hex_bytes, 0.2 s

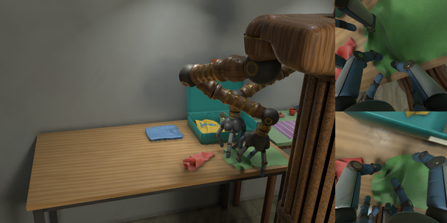R 373 824 1599, 0 100 0, 95 0 -31, 42, tips 0 -50 179, 90 0 179, 0 12 179, -116 0 176. L 433 821 1470, -19 93 31, 84 -1 54, 42, tips 0 12 179, 45 0 179, 0 -49 179, -113 0 177. Base. Camera 872, 1 37 93, 100 -3 0

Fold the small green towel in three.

85184A7DE7FE7FF7F3C828008008008008008008008008008008008007F784E7E37AF8018D8C8D800800800800800800800800800800800800800800800
